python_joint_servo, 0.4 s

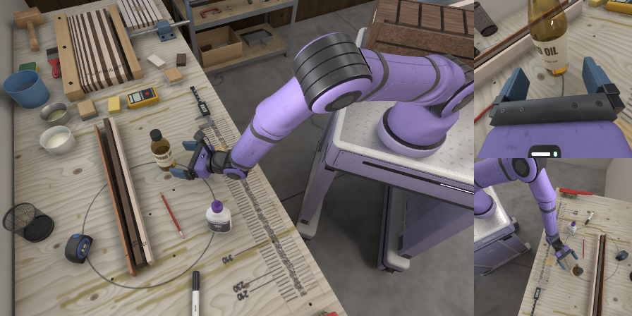R joints 41 60 -19 108 -147 56 7, 555 -721 65, 9 -97 -23, -100 -9 1, 94. Camera 960 -369 807, -52 -21 -83, -35 93 -1
arm.servo_j([0.721, 1.054, -0.337, 1.879, -2.566, 0.984, 0.120])
arm.gripper.move(0.094)

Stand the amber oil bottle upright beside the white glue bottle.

arm.servo_j([0.769, 1.122, -0.343, 1.735, -2.580, 0.914, 0.108])
arm.gripper.move(0.088)
